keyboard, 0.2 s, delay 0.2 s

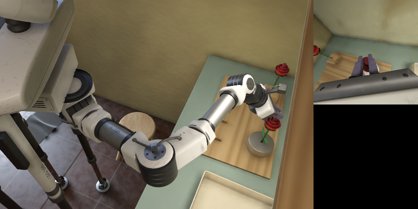R 422 752 565, 75 66 2, 4 0 -100, 16. Base. Camera 998, 0 78 63, 100 0 0

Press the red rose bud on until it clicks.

> f6 x16
